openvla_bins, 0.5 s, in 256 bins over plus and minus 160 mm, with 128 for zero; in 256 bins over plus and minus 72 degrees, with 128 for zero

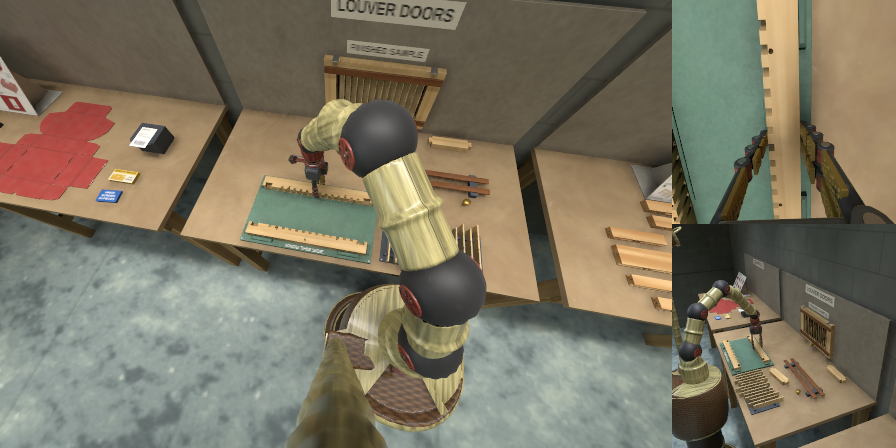R -76 -149 945, 0 40 91, 19 -90 40, 47. Base. Head 11 66. Camera 846, 0 -40 -91

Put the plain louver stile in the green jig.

128 129 130 128 128 128 125 128 128 128 128 128
